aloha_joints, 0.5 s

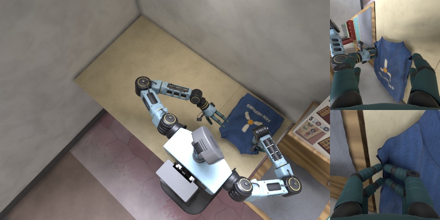R joints 60 45 -80 114 60 -103 -24, 403 -199 44, 1 -27 -96, -2 96 -28, 0, tips 18 -11 129, 19 5 126, -19 7 128, -19 -9 129. L joints 61 79 -78 141 106 -39 -42, 319 73 170, 3 -79 -61, -3 61 -79, 112, tips 19 66 131, 19 -66 131, -19 -66 131, -19 66 131. Torso joints 672. Base. Camera -130 -108 1700, 18 29 -94, 69 -72 -9
[1.064, 1.376, -1.358, 2.453, 1.853, -0.686, -0.735, 1.00, 0.019, 0.066, 0.131, 0.019, -0.066, 0.131, -0.019, -0.066, 0.131, -0.019, 0.066, 0.131, 1.046, 0.779, -1.388, 1.982, 1.039, -1.792, -0.425, 0.00, 0.018, -0.011, 0.129, 0.019, 0.005, 0.126, -0.019, 0.007, 0.128, -0.019, -0.009, 0.129, 0.672, 0.000, 0.000, 0.000]

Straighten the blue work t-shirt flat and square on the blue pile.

[1.064, 1.376, -1.358, 2.453, 1.853, -0.687, -0.735, 1.00, 0.019, 0.065, 0.131, 0.019, -0.066, 0.131, -0.019, -0.066, 0.131, -0.019, 0.066, 0.131, 1.048, 0.799, -1.383, 1.992, 1.045, -1.793, -0.435, 0.00, 0.018, -0.011, 0.129, 0.019, 0.008, 0.128, -0.019, 0.008, 0.127, -0.019, -0.008, 0.128, 0.672, 0.000, 0.000, 0.000]
